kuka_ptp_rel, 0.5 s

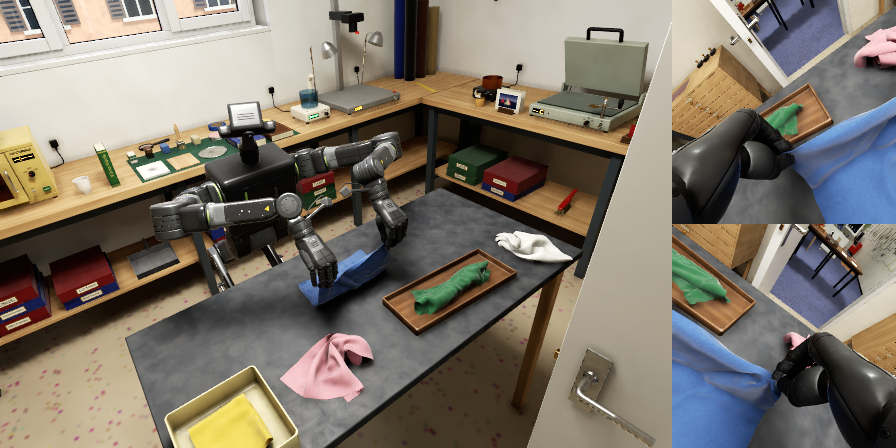R joints 124 27 -102 90 78 -70 69, 607 -71 119, 1 6 -100, 100 -1 1, 0, tips 12 46 122, 23 52 125, 3 55 127, -13 47 122, -27 49 109. L joints 118 38 -92 94 74 -75 59, 608 146 128, 2 -5 -100, -100 0 -2, 0, tips 16 -44 124, 22 -52 126, 5 -45 125, -13 -47 122, -28 -49 110. Torso joints 178. Base. Camera 1313 -498 823, -70 47 -54, 59 80 -8

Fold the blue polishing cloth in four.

R: PTP_REL {A1 2.68, A2 2.40, A3 -2.62, A4 12.13, A5 -9.04, A6 0.43, A7 12.33}
L: PTP_REL {A1 1.37, A2 5.99, A3 -2.12, A4 13.69, A5 -8.02, A6 1.63, A7 9.35}
SET_torso({t1 -0.9})
